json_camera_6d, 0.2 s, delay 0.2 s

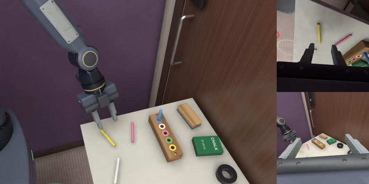R 33 212 279, 36 -56 75, 93 32 -21, 110. L -99 94 740, 22 85 48, 81 -43 40, 43. Camera 1490, 7 -67 -74
{"right": {"position": [0.033, 0.212, 0.279], "rotation": [0.118, -0.765, -0.633, 0.925, 0.316, -0.209], "gripper": 0.110}, "left": {"position": [-0.099, 0.094, 0.740], "rotation": [-0.546, -0.298, 0.783, 0.808, -0.434, 0.398], "gripper": 0.043}}

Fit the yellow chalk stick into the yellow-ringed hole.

{"right": {"position": [0.033, 0.212, 0.279], "rotation": [0.117, -0.765, -0.633, 0.925, 0.316, -0.210], "gripper": 0.110}, "left": {"position": [-0.111, 0.103, 0.746], "rotation": [-0.612, -0.250, 0.751, 0.759, -0.451, 0.469], "gripper": 0.043}}
